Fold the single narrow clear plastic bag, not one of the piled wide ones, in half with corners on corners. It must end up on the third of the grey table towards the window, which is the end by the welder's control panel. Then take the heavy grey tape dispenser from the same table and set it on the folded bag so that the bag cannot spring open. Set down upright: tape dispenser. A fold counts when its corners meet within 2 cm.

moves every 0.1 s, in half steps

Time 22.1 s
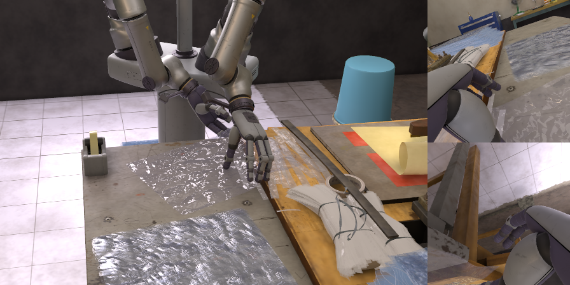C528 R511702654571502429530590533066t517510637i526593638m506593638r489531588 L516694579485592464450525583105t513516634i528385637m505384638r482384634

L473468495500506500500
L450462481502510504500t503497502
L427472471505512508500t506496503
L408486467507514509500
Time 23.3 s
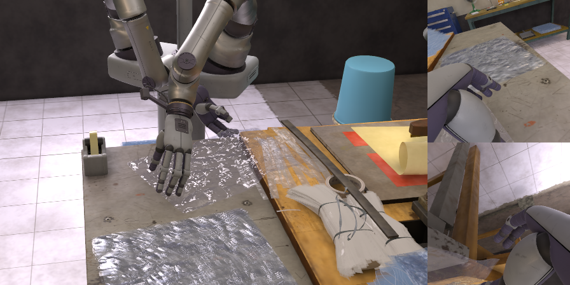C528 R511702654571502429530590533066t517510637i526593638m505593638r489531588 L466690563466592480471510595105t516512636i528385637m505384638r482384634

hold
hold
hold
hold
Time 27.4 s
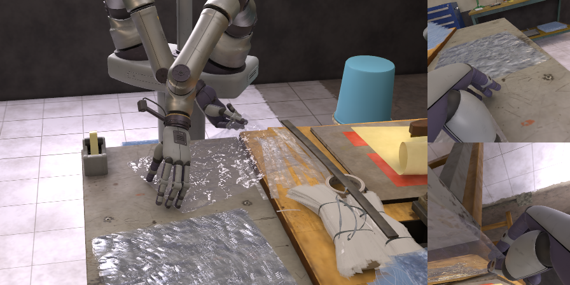C528 R519697645578499437528590534000t517543638i523557639m505558639r489528579 L466697561465591478466509594105t517513635i528385637m506384638r482383634

Rr500499495
Rr500499495 Lr500502500
Rr500500495
Rr500500496 Lt495494501
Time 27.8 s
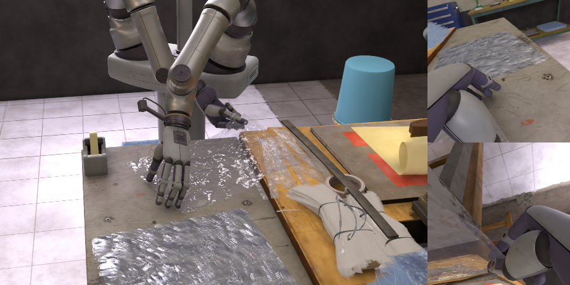C528 R519697645578499437528590534000t517543638i523557639m505558639r489528572 L466697561465591479466509594105t517512635i528385637m506384638r482383633

hold
Lr500503501
hold
hold
Lt495494500r500504501
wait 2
Lt493495500
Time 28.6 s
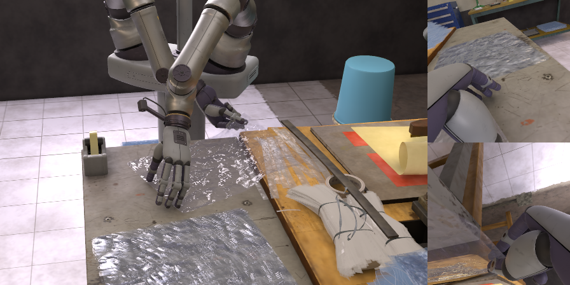C528 R519697645578499437528590534000t517543638i523557639m505558639r489527571 L466697561465591479466509594105t517511635i528385637m506384638r482383633

Lt494495500
hold
Lr500504502
hold
R500500500502500498500 Lt495496501
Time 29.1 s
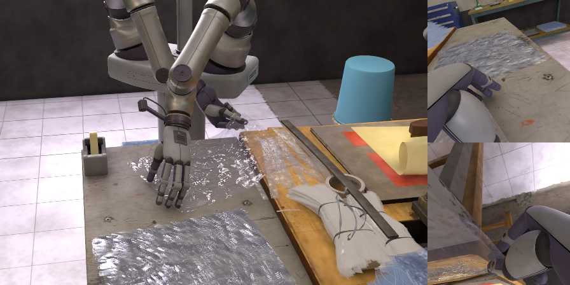C528 R519697645578499437528590534000t517543638i523557639m505558639r489527571 L466697561465591479466509594105t516511635i528385637m505384638r482384634

R500498500505500493500
R498496498511502487500 L500514500
R498494496520506478500 L500512500r500503500
R498492496527508467500 Lt496496500
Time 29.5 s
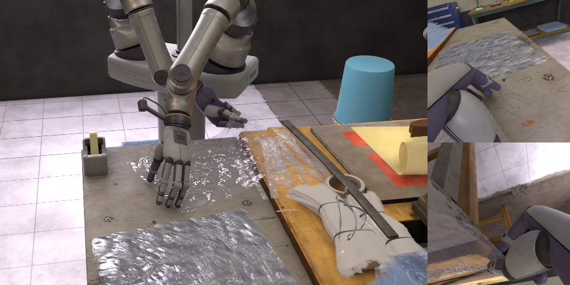C528 R518696645576497435538583541000t517543638i523557639m505557639r489527571 L467697561465591479466509594105t516511635i528385637m506384638r482385634

R500490496530508461500
R497490494532508459500 Lr500502500
R497488494534508458500
R495488494534508458500 Lr500501501
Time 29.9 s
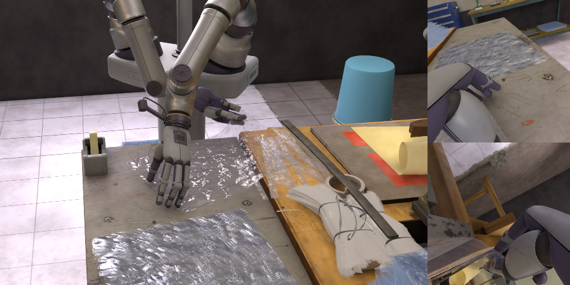C528 R518693643569492428563556554000t517543638i523557639m505557639r489527571 L466697561465591479466509594105t516511635i528385637m506384638r482385634

R495488492534510460500
R493488491536512462500
R493488491536512462500 Lt497496501
R491490489536512462500 Lr500499500
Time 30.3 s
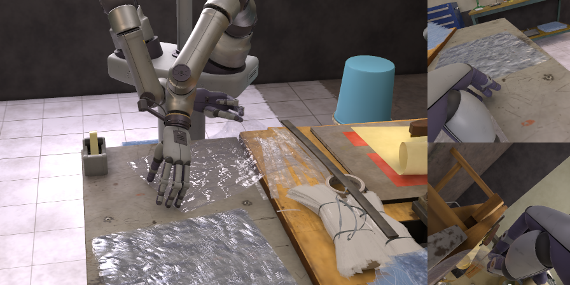C528 R516690641560493420579519558000t517543638i523557639m505557639r489527571 L467697561465591479466509594105t516511635i528385637m505384638r483386634

R491490489536514460500
R491486489536514462500
R489488487536512462500
R484488484536514462500
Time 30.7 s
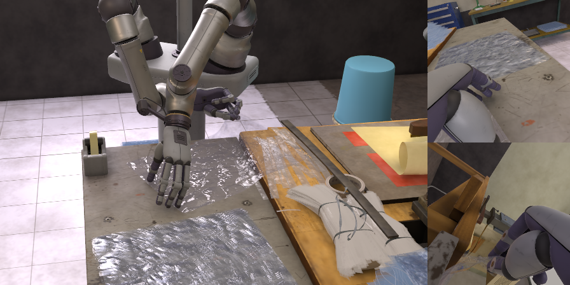C528 R513688639550501414585480549000t517543638i523557639m506557638r489527571 L467697561465591479466509594105t516511635i528385637m505384638r482385634

R480488480536514462500 Lt497497500
R475486476537514464500 Lr500500499
R471486475539514464500
R467486471538514462500
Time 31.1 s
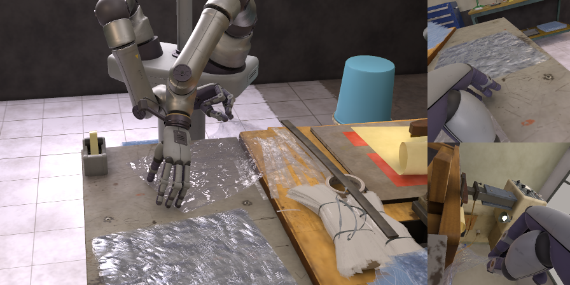C528 R508685634543514411578445529000t518543638i523557639m505557638r489527571 L467697561465591479466509594105t517510635i528385637m506384638r482384633

R460490466537516464500
R450492459535518464500
R439494452533520465500 Lr500500501
R433498451529518467500 Lt497497500
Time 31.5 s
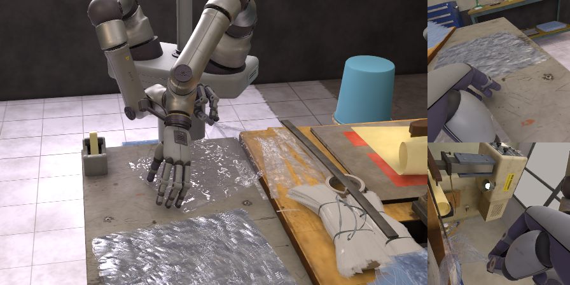C528 R497684625536527411562421501000t518543638i523557639m505557638r489527571 L467697561465591479466508594105t517510635i528385637m506384638r482384633

R429502451523518472500
R431506453518516478500
R435510454512514483500
R435514456507514485500
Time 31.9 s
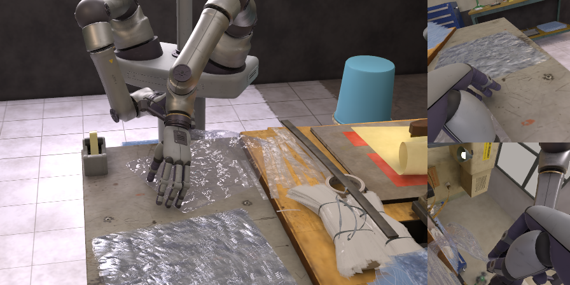C528 R482685615531533411545413483000t518543638i523557639m506557638r489527571 L467697561465591479466509594105t517511634i528385637m506384638r482383634

R438516460505514487500 Lt498497501
R442514464505512489500 Lr500501500
R446516467503510494500
R449516471502510496500
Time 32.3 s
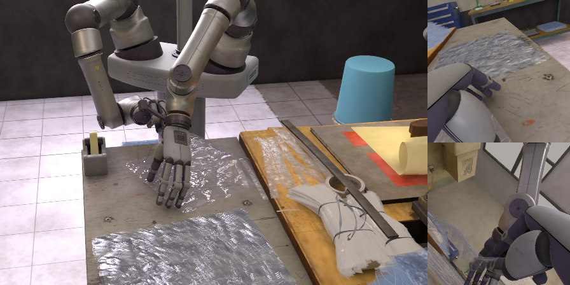C528 R468689607526534410537410477000t518543638i523557639m505557638r489527571 L467697561465591479466509594105t517511635i528385637m505384638r482384634

R451514473502508498500 Lr500501501
R455510474502506498500
R464508480
R472508485500502500500 Lr500502500
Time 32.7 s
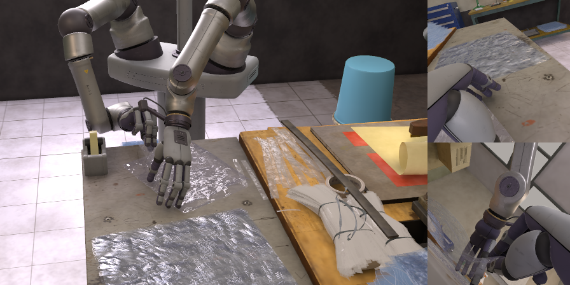C528 R459691601523534409534409475000t518543638i523557639m505557638r489527571 L467697561465591479466509594105t517511635i528385637m505384638r482384634

R481504490
R489500493
R496500496
Lt497496500
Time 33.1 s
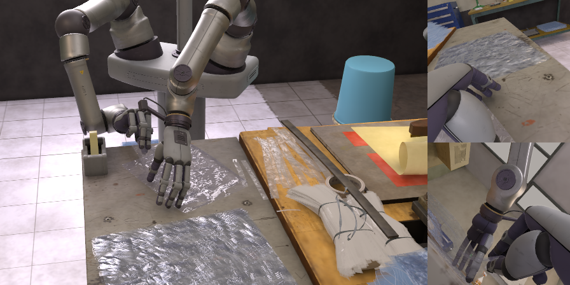C528 R456692600522534409534409474000t518543638i523557639m506557638r489527571 L467697561465591479466509594105t517511635i528385637m506384638r482384634

hold
hold
Lr500502501
hold
hold
Lt497497501
hold
Lr500502501
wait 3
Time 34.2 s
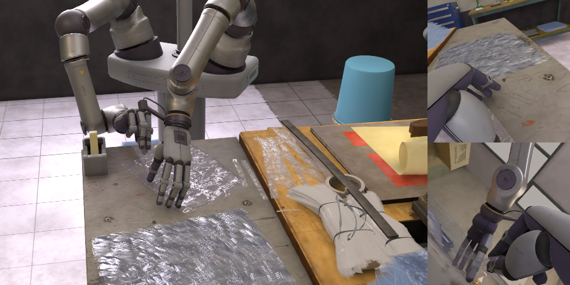C528 R456692600522534409534409474000t518543638i523557639m505557638r489527571 L467697561465591479466509594105t517511635i528385637m505384638r482384634

hold
Lr500502500
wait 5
Lr500501500
hold
hold
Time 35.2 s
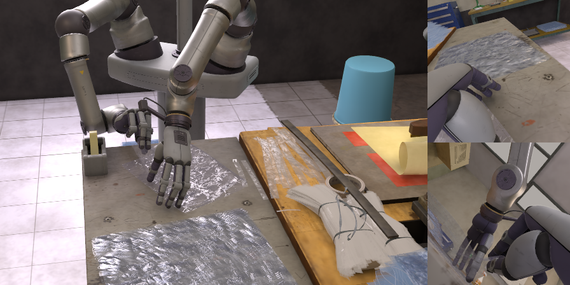C528 R456692600522534409534409474000t518543638i523557639m505557638r489527571 L467697561465591479466509594105t517511635i528385637m506384638r482384633

Lr500501501
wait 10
Lr500501500
hold
hold
hold
hold
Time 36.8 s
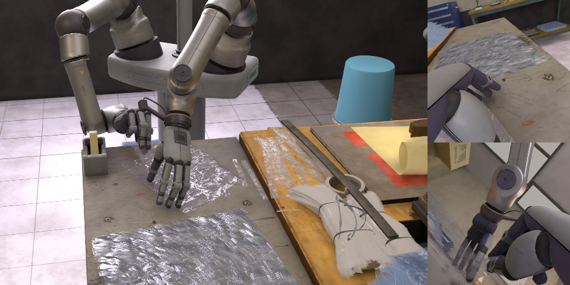C528 R456692600522534409534409474000t518543638i523557639m505557638r489527571 L467697561465591479466509594105t517511635i528385637m505384638r482384634

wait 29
Lr500501501
hold
hold
hold
hold
hold
Lr500501500
hold
hold
hold
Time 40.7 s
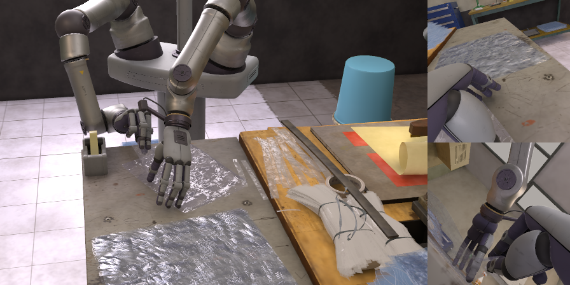C528 R456692600522534409534409474000t518543638i523557639m505557638r489527571 L467697561465591479466509594105t517511635i528385637m505384638r482384634

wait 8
Lr500500499
hold
hold
Lt497497500
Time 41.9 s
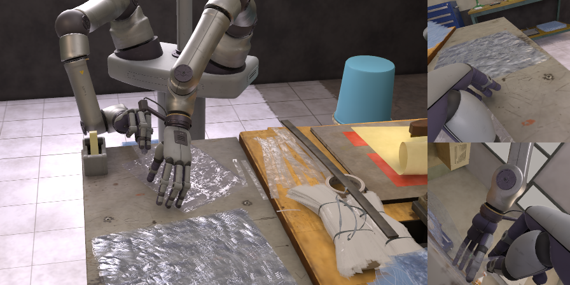C528 R456692600522534409534409474000t518543638i523557639m506557638r489527571 L467697561465591479466508594105t517510635i528385637m506384638r482384633

Lr500501501
hold
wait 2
Lr500501501
hold
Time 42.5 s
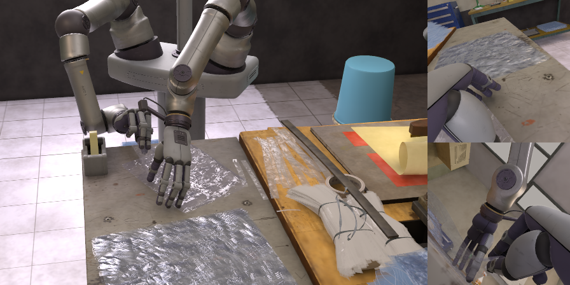C528 R456692600522534409534409474000t518543638i523557639m506557638r489527571 L467697561465591479466509594105t517510635i528385637m505384638r482384634

hold
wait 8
Lr500502500
hold
hold
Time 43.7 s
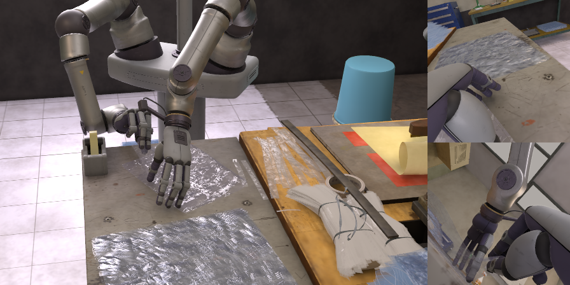C528 R456692600522534409534409474000t518543638i523557639m506557638r489527571 L467697561465591479466509594105t517510634i528385637m505384638r482384634

hold
hold
hold
hold
hold
hold
hold
hold
hold
Lr500502501
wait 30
L498502498
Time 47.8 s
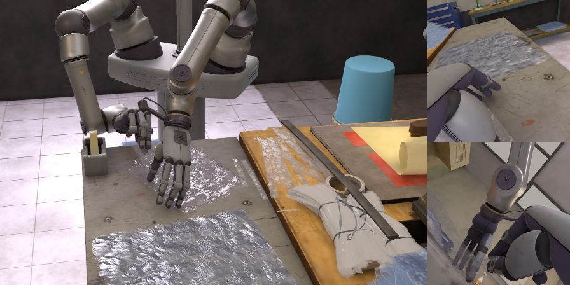C528 R456692600522534409534409474000t518543638i523557639m505557638r489527571 L467697561465591479466509594105t517510634i528385637m505384638r482384634

L496492496
R498500500 L489476493498498500500
R496500498 L487464489498494500500t501502501r500499500
R489500493500498500500 L487470491500494500500t502504501
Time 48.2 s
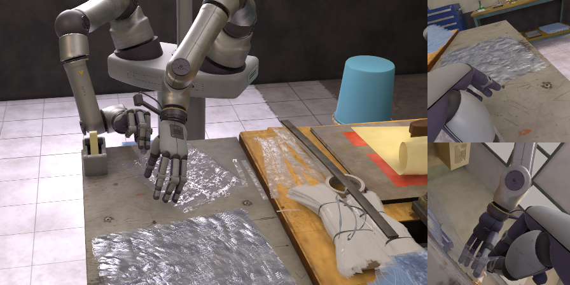C528 R455692600523534409534409474000t518543638i523557639m506557638r489527571 L465692560466591477464510593105t515510635i528385637m505384638r482385634

R481500488500496500500 L491482493500496500500
R479500488 L494492497500498500500
R483502490500498500500
R489502493
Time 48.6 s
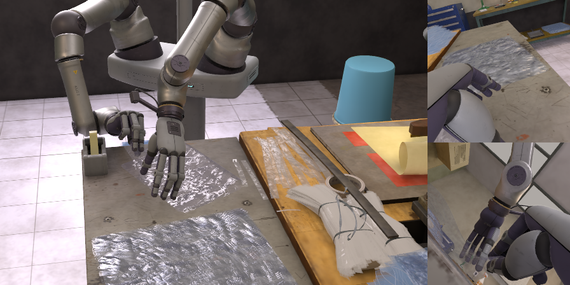C528 R451692597524534409534409475000t518543638i523557639m506557638r489527571 L464690559467591477462509592105t516512636i528385637m506384638r482384634

R496500498
hold
hold
L502502504t501497501i500503501m500503500r500502499
L503504508t501492501i499508501m500508500r501508499
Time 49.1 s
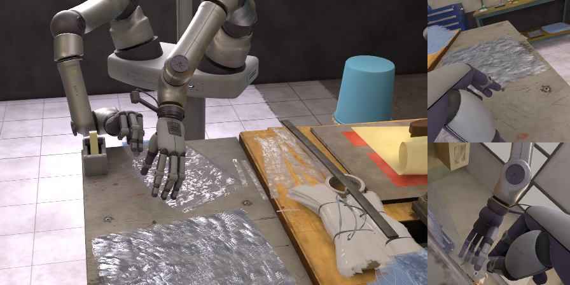C528 R451692597524534409534409475000t518543638i523557639m506557638r489527571 L464690560467591477463509592105t516510636i528387638m505386638r483386634

L503504514498502500500t500491501i499510501m500505500r501506500
L506506519498504500500t500496501i500502500r501506500
L508508521500506500500t499500500i500499500m500502500r500502500
L508508519t500497500i500503500m500505500r500505500
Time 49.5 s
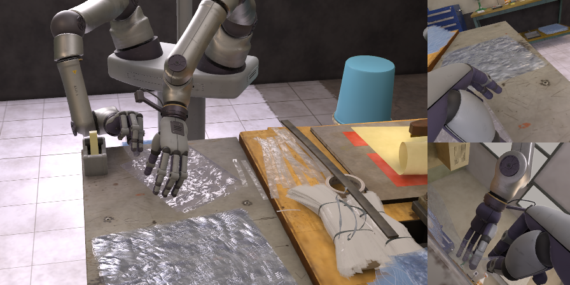C528 R451692597524534409534409475000t518543638i523557639m506557638r489527571 L465692564466591478466510593096t516504637i528392639m505391638r483393634

L506506516500502498500t500498499i500503499
L503504510500502498500t500498499i500503499m500504500
Li500499500m500501500
Lt500494501i500503501m500503500
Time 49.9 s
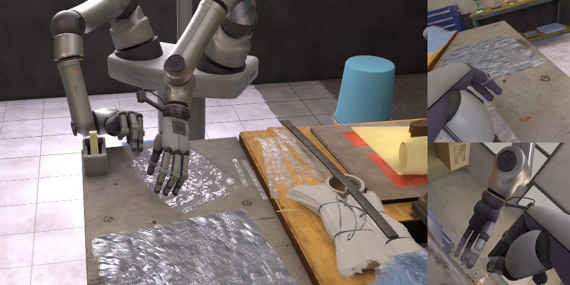C528 R451692597524534409534409475000t518543638i523557639m506557638r489527571 L466693565466591478466510594089t516501637i527395638m506396638r483396634

Lt500499500i500502500m500501500
hold
hold
R498500496 L500502500
R497500494 L500504500
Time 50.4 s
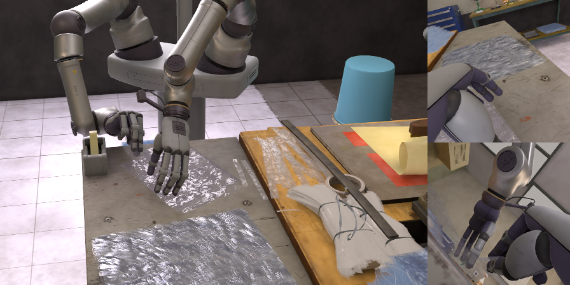C528 R451692597524534409534409475000t518543638i523557639m506557638r489527571 L466693565466591478466510594086t516500637i527398638m505397638r483396634

R497500492 L500506500
R497500494 L500510500
R498500496 L500518500
L500522502
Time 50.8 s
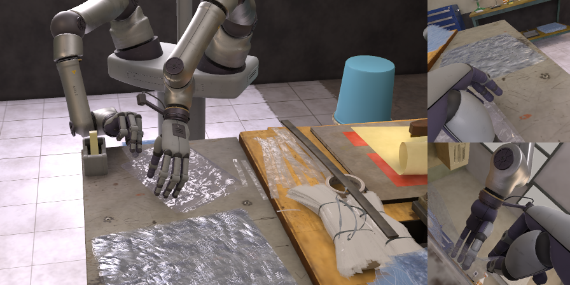C528 R451692596524534409534409475000t518543638i523557639m505557638r489527571 L466695565466591478466510594086t516500637i527398638m505397638r483396634

L500520502
L500514500
L500514500
L498514500
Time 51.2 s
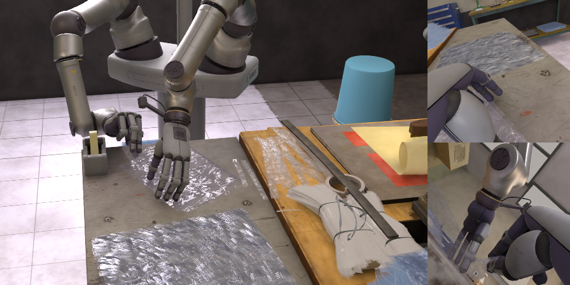C528 R451692596524534409534409475000t518543638i523557639m505557638r489527571 L466696565465591478467510594087t518501636i527398638m505397638r483396634

Lt497499501
hold
Ri499492497m500493497
Rt499510497i500496499m500497498r500501504 Lt496500500
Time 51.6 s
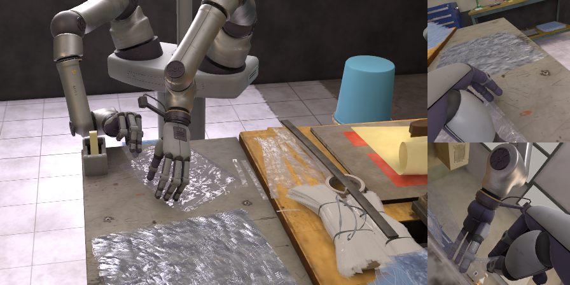C528 R451692596524534409534409475000t518543638i523557639m506557638r489527571 L466696565465591479467509594086t518500637i527398638m505397638r483396634

Rt499499498i501506500m500506499r500501510
Rt499492498i501511499m500512499r500501510 Lt495500499
Rt499490499i501512499m500512500r500502510
Ri501508499m500507500r500502509
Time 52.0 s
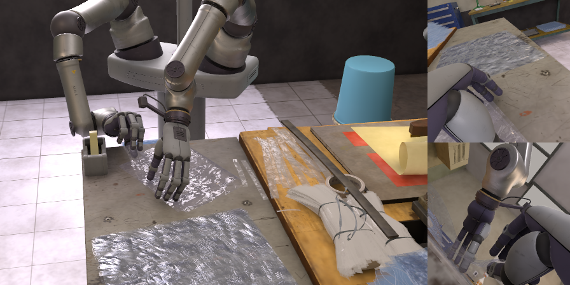C528 R450692596524534409534409475014t517537636i524567638m506568638r489529582 L466696565465591479466509594087t518500637i527398638m505397638r483396634

Rr500502506 Lt494500500
Rt500499500
R500500500500502500500
R496500504
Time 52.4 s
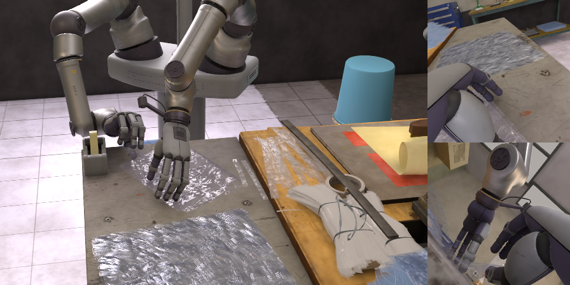C528 R450692596524534409534409475021t517533637i524570638m505570638r489531588 L466696565465591479466509594086t518500637i527398638m505397638r483396634

R493500511500504500500 Lt493500499r500501500
R484498520500510500500
R479498530500512500500 L498512500
R474496543500514502500 L498502500
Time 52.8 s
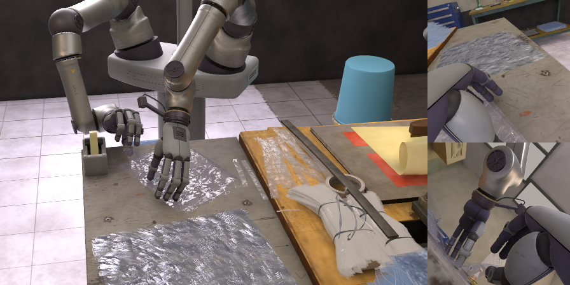C528 R447691600518534408533409473021t517533637i524570638m505570638r489531588 L466696565465591479466509594086t517500637i527398638m506397638r483396634

R471494553500514504500 L498490500498502496500t493500500
R468492566499512506500 L494472503495508494500
R465492576499508508500 L487456507495514490500t501500500
R464490582499506510500 L478452518494526482500t505500500
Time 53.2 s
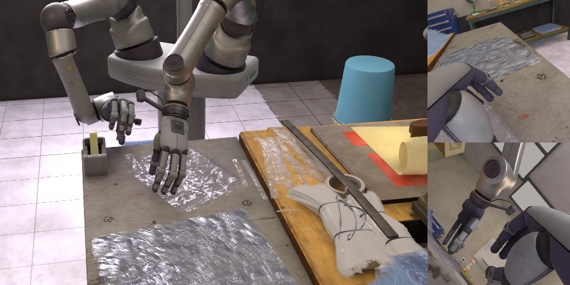C528 R440690614509535407534411470021t517533637i524570638m505570638r489531588 L465691566468592479472512595086t511500637i527398638m505397638r484397634

R460488584499504512500 L467454528493536475500
R449490574499502512500 L461460532491542473500
R436492561499502512500 L459466534491544471500
R422494544499502512500 L459470536491544469500
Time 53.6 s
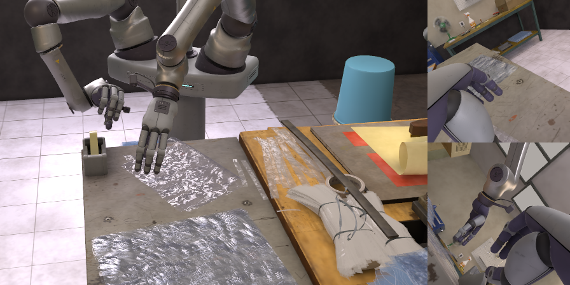C528 R429687630503535406541414469021t517533637i524570638m505570638r489531588 L458683573481596480504521598086t516500636i527398638m505397638r484397634

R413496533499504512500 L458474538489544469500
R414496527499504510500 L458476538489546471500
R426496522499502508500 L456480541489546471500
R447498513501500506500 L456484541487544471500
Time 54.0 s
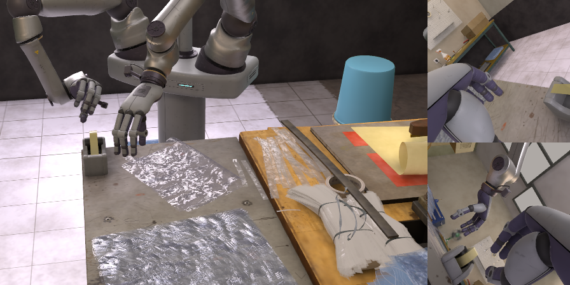C528 R411686636498534406547417469021t517533637i524570638m505570638r489531588 L449677581497597475541524588086t516500636i527398638m505397638r484397634

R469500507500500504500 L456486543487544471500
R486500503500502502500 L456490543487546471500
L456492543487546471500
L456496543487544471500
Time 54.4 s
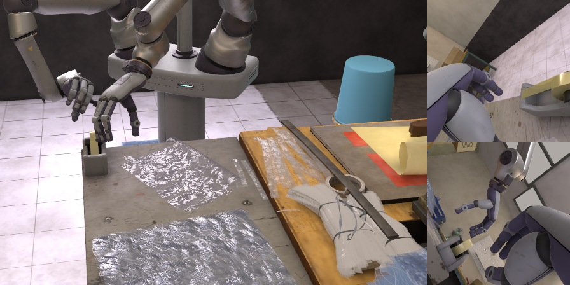C528 R407686638497534406548418469021t517533637i524570638m506570638r489531588 L440675590508593464572519566086t516500636i527398638m506397638r484397634

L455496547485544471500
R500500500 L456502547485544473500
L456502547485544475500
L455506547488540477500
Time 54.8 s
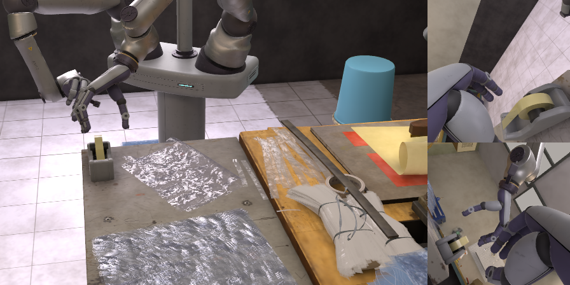C528 R407686637497534406548418469021t517533637i524570638m505570638r489531588 L430674600512586450593508537086t516500636i527398638m505397638r484397634

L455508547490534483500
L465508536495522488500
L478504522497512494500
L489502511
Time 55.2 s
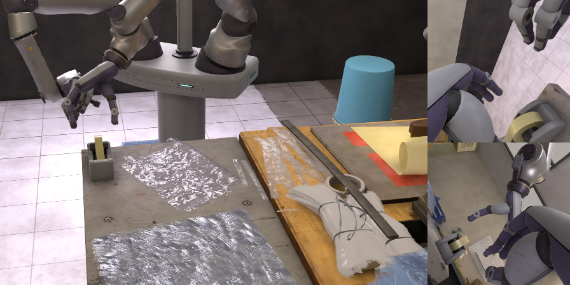C528 R407686638497534406548418469021t517533637i524570638m505570638r489531588 L423675607511582444598500519086t516500636i527398638m505397638r484397634

hold
hold
hold
L509500487t501498500i500501500r500504500
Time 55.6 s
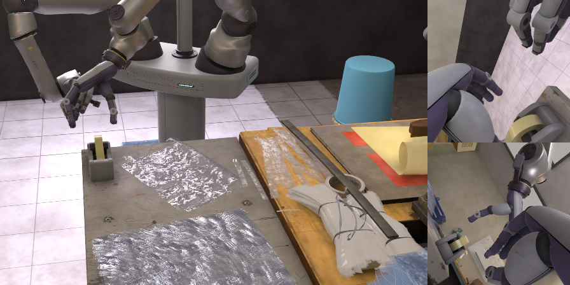C528 R407686638497534406548418469021t517533637i524570638m505570638r489531588 L422676608511582444598500519086t516500636i527398638m505397638r484397634

L516504476t501492501i500504501m500502500
L519516470500498500500t500497500i500503500r500502500
L519532468t500495500i500502500r500501500
L513546475t500488500i500507500m500504500
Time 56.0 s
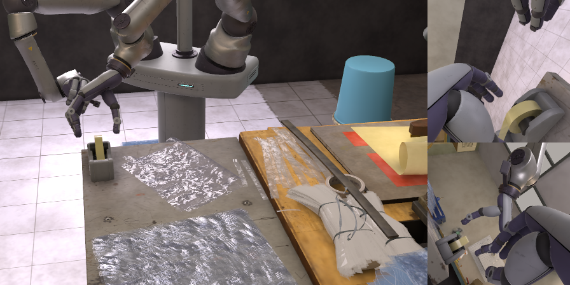C528 R407686638497534406548418469021t517533637i524570638m506570638r489531588 L426680601512582444598500520077t517494637i527401638m505399638r484400634

L508554481t500498500i500501500m500501500
L503554488t500504500m500502500
L503546488
L501536490t500504500
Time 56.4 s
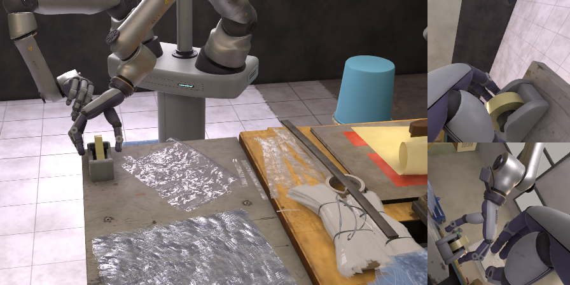C528 R407686638497534406548418469021t517533637i524570638m505570638r489531588 L427691598511582444598500519076t516495637i527402638m505401638r484401634

L501530492
L502520496
L502512498
L500504498
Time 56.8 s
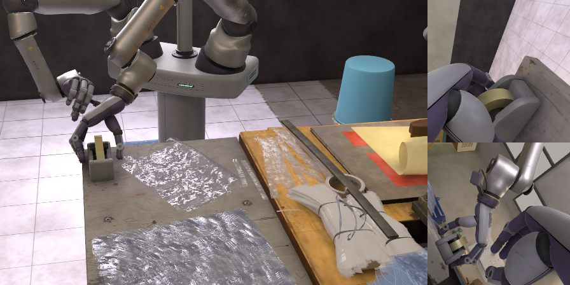C528 R407686638497534406548418469021t517533637i524570638m506570638r489531588 L427695597511582444598500519077t516495637i527402638m505401638r484401634

hold
L500500500
hold
Lt500498500i500502500m500503500r500503500
Lt500496500i500504500m500505500r500505500
Lt500496500i500504500m500505500r500505500
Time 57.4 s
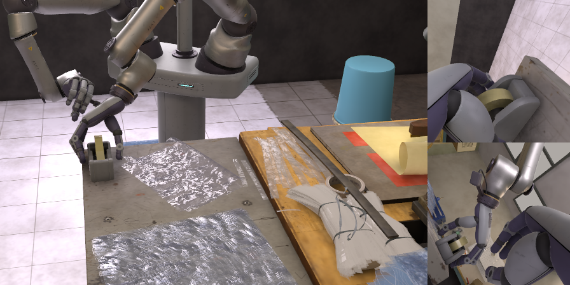C528 R407686638497534406548418469021t517533637i524570638m505570638r489531588 L427695597511582444598500519073t516494637i527404638m505404638r484403634

Lt500496500i500504500m500505500r500505500
Lt500496500i500504500m500505500r500505500
Lt500496500i500504500m500505500r500505500
Lt500496500i500505500m500505500r500505500
